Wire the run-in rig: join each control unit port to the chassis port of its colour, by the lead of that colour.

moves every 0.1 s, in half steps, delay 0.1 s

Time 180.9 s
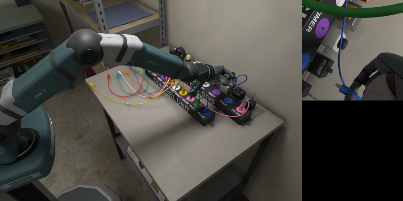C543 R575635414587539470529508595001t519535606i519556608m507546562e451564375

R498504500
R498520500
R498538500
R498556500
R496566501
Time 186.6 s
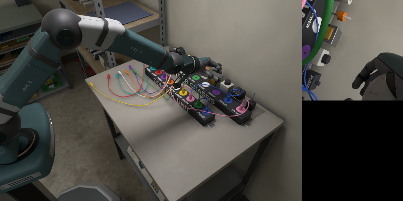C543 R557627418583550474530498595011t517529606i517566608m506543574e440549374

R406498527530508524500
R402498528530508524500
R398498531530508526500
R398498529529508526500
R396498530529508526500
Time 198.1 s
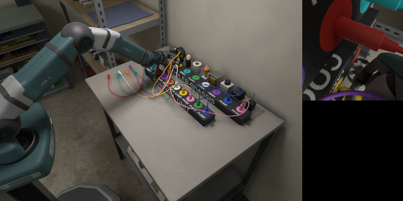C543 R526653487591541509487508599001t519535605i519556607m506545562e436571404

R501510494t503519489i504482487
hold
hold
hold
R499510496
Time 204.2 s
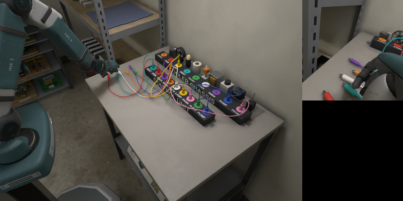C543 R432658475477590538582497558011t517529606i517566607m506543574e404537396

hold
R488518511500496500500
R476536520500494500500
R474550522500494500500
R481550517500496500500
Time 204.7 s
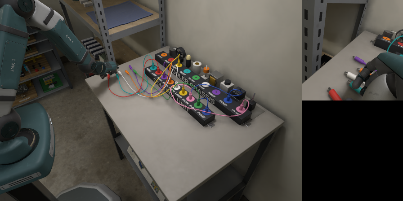C543 R430662476476590537580497559011t517529606i517566607m506543574e404540399

R489536517500496500500
R494518520
R497506513
R499504504
Rt500499501
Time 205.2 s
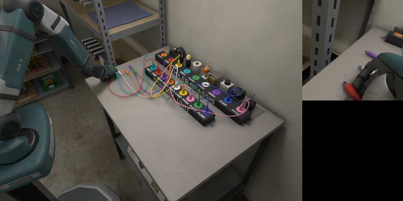C543 R427669481475590536579497562010t517529605i517566607m506543574e405546405

Rt500503501i500495500
hold
Rt500503501
Rt500503500i501495500
Ri501495500
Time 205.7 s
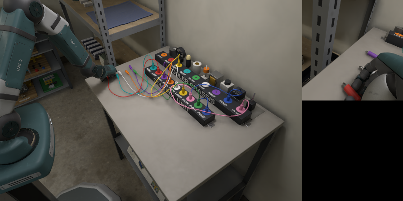C543 R427669481475590536579497562006t518532606i518561608m507543574e405546405

Rt500499501i500499500
Rt500505497i501494496m500500499
Rt501513493i502487491m500500497
Rt502519489i504482488
Rt502513494i503488493m500500497
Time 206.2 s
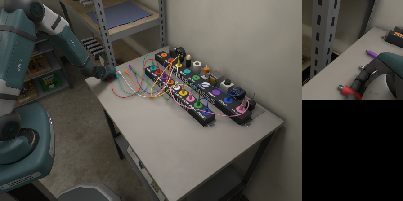C543 R427669481475590536579497562000t518535604i519557606m507543572e405546405

Rt501511496i502489495m500500497
Rt501507498i502493497m500500497
Rm500500497
Rt501509496i502490494m500500497
Rt501511495i501488493m500500497
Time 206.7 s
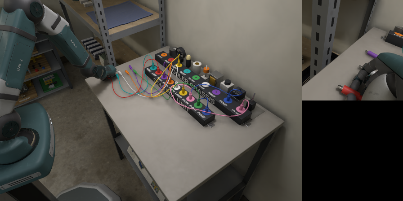C543 R427669481475590536579497562000t518536605i520557607m507543568e405546405

Rt502513493i502486491m500500497
R500492500500498498500t502516491i502483489m500500497
R501476496t503518489i501482487m500501498
R501456496500492492500t503517490i503484489
R502442498498482482500t502513493i502487492m500501498
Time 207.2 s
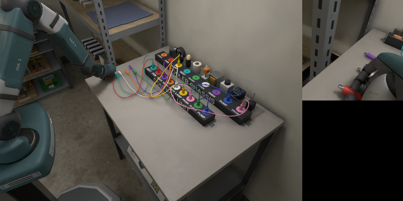C543 R427666480476590536578496563000t517536605i519556607m507544563e404544404

R500436502496476474500t502509496i502491495m500501498
R501434504496474472500t502507497i501493496
R499434504495474470500m500501500
R499434504495474470500
R499436504495474470500
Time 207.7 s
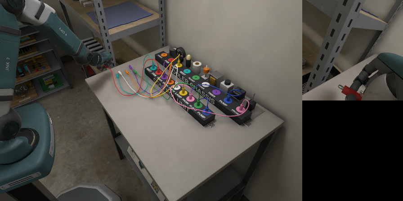C543 R428650481491595529559482578001t518536605i519557607m507545562e400535394

R501436504495474470500
R503436505495476470500
R508438506497476470500
R514444507495478468500
R524448507495478468500
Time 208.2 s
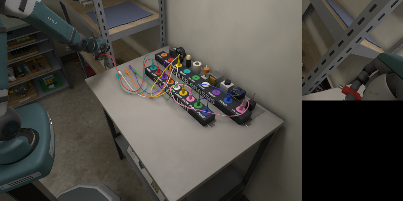C543 R430634482512596526534472590001t518536605i519557607m507546562e395529385

R537456510494480466500
R554464514494482464500
R574478518494486464500t502508496i502491495
R593488522492488463500t502511495i502489494m500499501
R604496524492490463500t502513493i503488492
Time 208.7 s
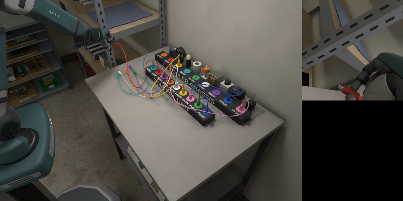C543 R445624485537590524510470595001t518536605i519557607m507546562e396528382

R608498525492492463500t502515492i503486491
R608498523490492463500t503517490i504484489
R608498523490492463500t503518489i504483488
R608500523487492462500
R608500525487490462500t503520489i504481488
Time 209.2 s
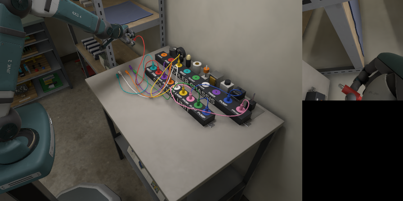C543 R473623492563575520494479598000t518536605i519557607m507545563e407535391

R608500525485492462500
R608500523486492464500
R603504522486492464500
R599512523486492464500
R591528521487494470500i504481486
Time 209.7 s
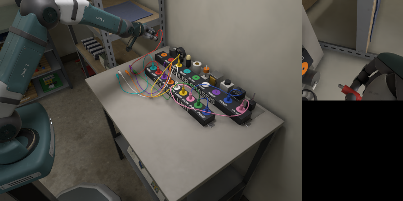C543 R501623498582554517481497598000t518536606i519557608m507545563e418547399

R576548518490496476500
R556558512492498483500
R537558508495498489500
R520542506
R509520502t502516491i503483489m500501499
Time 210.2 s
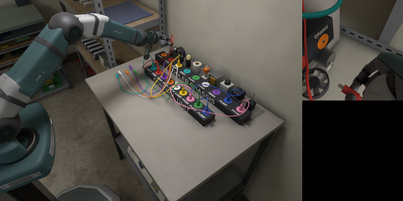C543 R518635502590541516479508597000t518536606i519557608m507545563e428564406

Rt502512494i503487492m500501498
Rt502508496i502490494
hold
Rm500500501
R500512498
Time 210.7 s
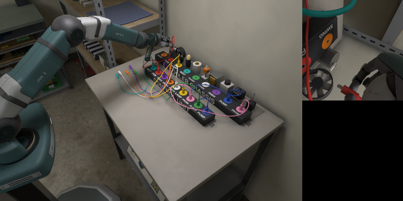C543 R518636502590541516479508597000t519536606i520557608m507546561e429566407

R500530498
R502550498
R502562498
R502562498
R500550498
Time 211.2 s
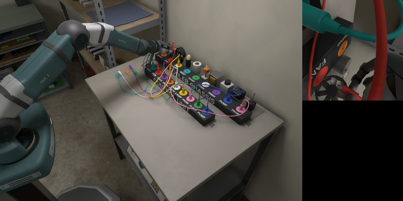C543 R518647502590541516479508598001t519536606i521557608m507546562e431571408

R500534498
R500518500
R498510498
R495506495
R494504493t502510495i500489493
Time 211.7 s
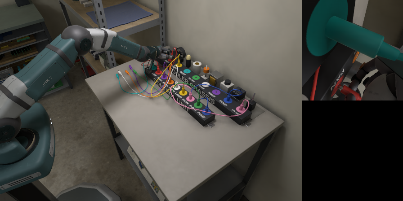C543 R518653501590541516479508598000t518536606i521557608m507546562e432576410

R494506491t503512494i501487492
R494506493t503515492i501485490
R496508499t503517491i503484489
R498510500t503518489i504482487
R499512496498500500500t503520488i504480486
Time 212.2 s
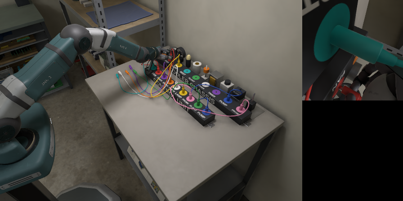C543 R517653501590540516479507598000t518536606i519557608m507546562e432575409

R498512492
hold
Ri505480485
hold
R499510496
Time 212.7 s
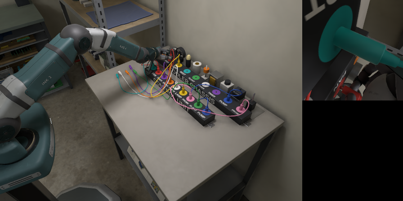C543 R517653500590540516479507598000t518537606i518557609m507546562e432575409

R499512496
R501516496
R501520496
R499524494
R499526494
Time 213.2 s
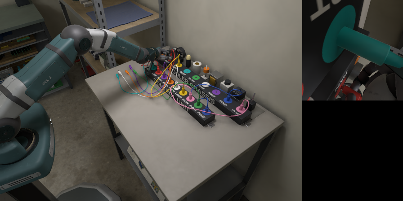C543 R517654500590540516479507598000t518537606i518557609m507546562e432575410

R499528494
R499530494t503519488
R499534494
R501534494
hold
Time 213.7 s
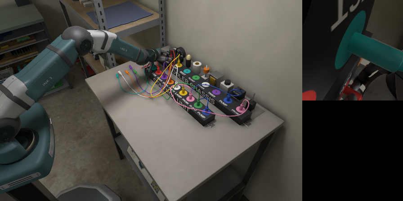C543 R517656500590540516479507598000t517537605i518557608m507546562e432577410

hold
R499514496t502510495i503488494
R498506498t501500500i500499500
R498504498t499498500i499502500
Rt499496500i495503498
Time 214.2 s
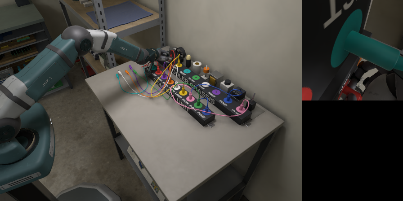C543 R517656500590541516479507598001t517536606i521559610m507546562e432576410

Rt500493500i498507498m500499503
Rt500492501i498507498m500498507
Rt501496501i499505499m500498507
R498496500i500501500m500499507
R491474498m500500506
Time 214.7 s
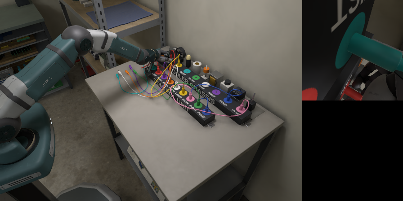C543 R517656500590541516479508597012t517528606i517567607m507543569e432576410

R483448498500498500500i500499500
R483418498i500499500
R487400497
R485396495504502507500
R480408492507506515500
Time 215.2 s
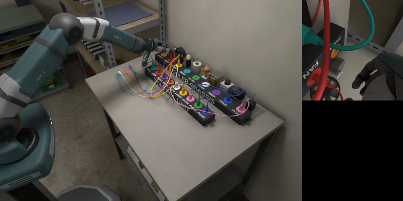C543 R513638499590541517478508597011t517529606i517565608m507544574e428564406

R471442490512510524500
R464474488515512529500
R462492484516514533500
R462496484516516533500
R460496485518516533500
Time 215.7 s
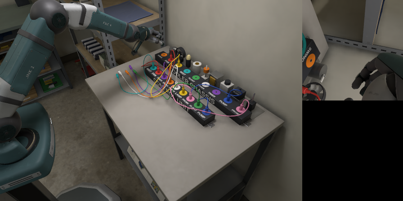C543 R504628496579559515488492599011t517529606i517565608m507544574e422552401

R460496485516516533500
R457498483516516533500
R457498483516516533500
R457496483516518533500
R457496483514518534500
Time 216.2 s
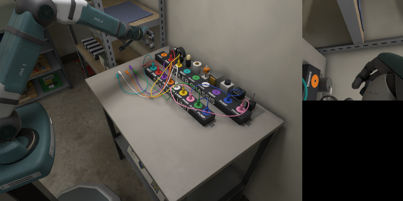C543 R493628492560578515507476597011t517529606i517565608m507544574e418545397

R457498483513518532500
R457498483513518532500
R455498483513518532500
R455498481513520532500
R455498481513520532500
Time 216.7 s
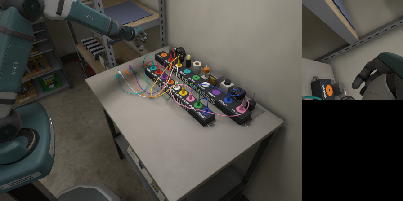C543 R480628487538591517531470590011t517529606i517565608m507544574e413539392

R455500481511520532500
R455500481511520532500
R455498481511522532500
R455500481511522532500
R455500481511522532500
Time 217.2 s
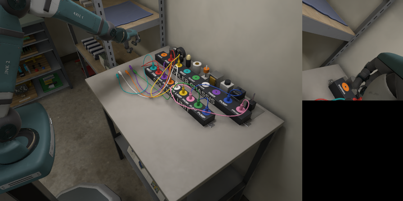C543 R468628483514596523556473579011t517529606i517565608m507544574e408534387

R455502481511522530500
R452506480511522530500
R450516480511522530500
R450528480509522531500
R453552482509522529500
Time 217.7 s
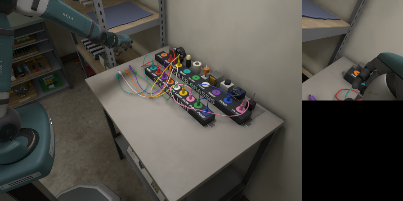C543 R455630478493594533576484563011t517529606i517565608m507544574e403530383

R455576481508520527500
R464596486504514520500
R475602491503508512500
R484592493501504506500
R489572496501502504500
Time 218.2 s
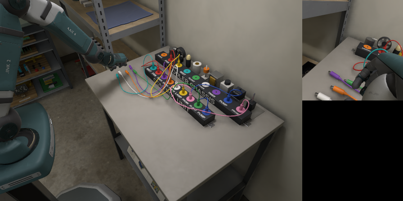C543 R445651474481590539585496552011t517529606i517565608m507544574e406534390

R493538497
R498514498
hold
hold
R492516512500498500500
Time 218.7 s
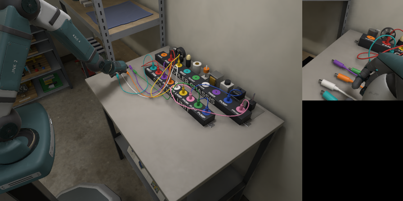C543 R444659474480590539586496551011t517529606i518565608m507544574e408539396

R485536524500494500500
R485550524
R489548517500496500500
R493532514
R494516518500498500500
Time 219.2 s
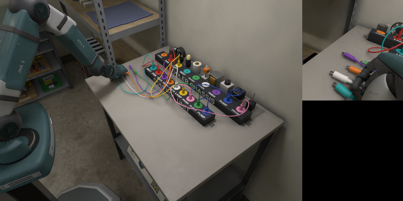C543 R441667478479590538584497554011t517529606i517565608m507544574e410545402

R495506513500498500500
hold
Rt500499501
Rt500504501i500495500
hold
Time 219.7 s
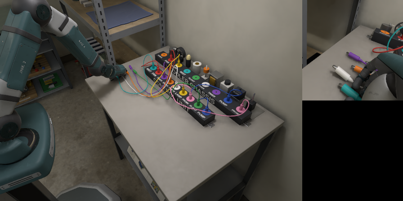C543 R440669481478590538583497555010t518530606i518565608m507544574e410547404

Ri501495500
Ri501495500
Rt500502500i501495500
Ri500495500
Rt500502498i501496498
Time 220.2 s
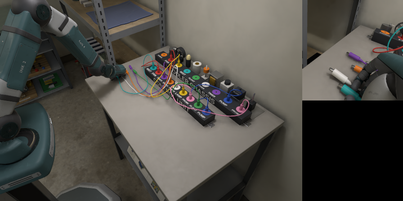C543 R440669481478590538583497555003t518534606i519558608m507544574e410547404

Rt501511494i502488493m500500498
Rt502519489i504482488m500500497
Rt502520489i504481487m500500497
Rt502520489m500500497
Rm500500497
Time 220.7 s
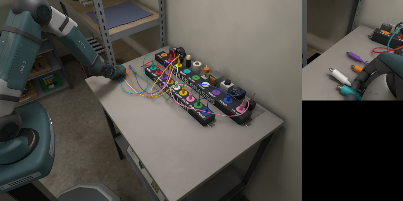C543 R440669481478590538583496555000t518535605i519556607m507544571e410548404

Ri504481487m500500497
Rm500500497
hold
R500500498500500500500t502520488m500500497
R501484496500498498500
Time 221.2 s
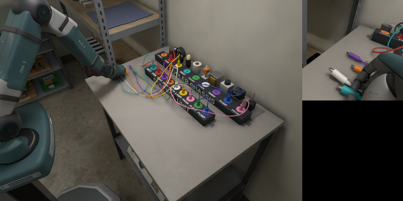C543 R440669481479590538583496555000t518536605i519556607m507544567e410547404

R503466493499496494500t503520488m500500497
R503446495497488486500t503519489i504481488m500501498
R502438500495480479500t502515492i503485491m500501498
R501436504494474473500t502511495i502488494m500501498
R501434504493474471500t502509496i502490495m500501498
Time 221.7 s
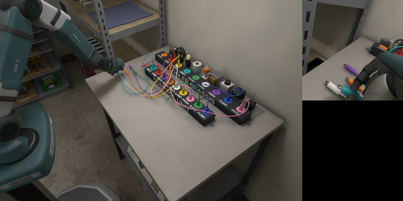C543 R441658480485593534576489564000t517536606i519556608m507545563e407541399

R500434502493474471500
R498434502493474471500t502510495i500490494
R498436502491474471500
R500436502491474471500
R504436501493476471500
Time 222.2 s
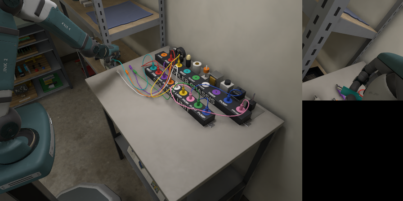C543 R442641480504596526554476581000t517535606i518556608m507546561e402533390

R511440502493476469500
R521446501493478469500
R535452500491480467500
R554460496490484465500
R572472494490486465500
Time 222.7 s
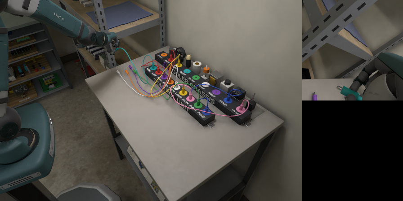C543 R449627480527594522529470591001t517535606i518556608m507546561e399528382

R591484494490490465500t502511494i502489493m500500501
R605494491488492466500t502513493i503487492
R610498489488494466500t502515491i503485490
R612500489486494466500t503517490i504483489
R612500489486494464500t503519488i504482487
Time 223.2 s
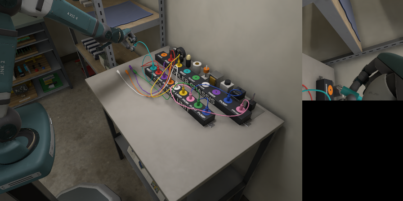C543 R474623478553583516512474596000t517535606i519556608m507546562e405531384

R612498489484494465500t503521486i504480485
R612498489484494465500t503521487
R612498489482494465500
R612500489480494468500
R612502489480494468500
